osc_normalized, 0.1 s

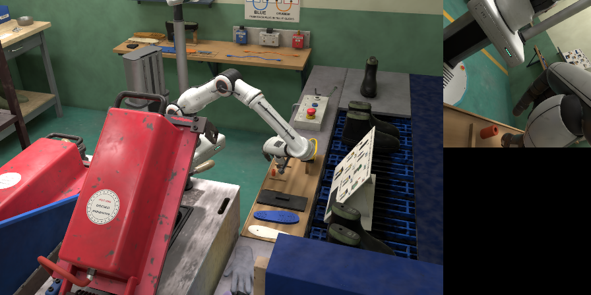R 516 113 803, -23 44 -87, -96 7 29, 19, tips 21 38 177, 22 95 179, 9 62 105, -14 57 94, -30 56 84. Base. Camera 1408 -1386 1947, -53 67 -52, 79 61 -3

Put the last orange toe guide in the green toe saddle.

[-0.001, -0.001, -0.021, 0.000, 0.000, 0.000, 0.77, 0.002, 0.024, -0.006, 0.002, -0.022, -0.005, 0.000, 0.000, 0.000, 0.000, 0.000, 0.000, 0.000, 0.000, 0.000, 0.000, 0.000, 0.000]
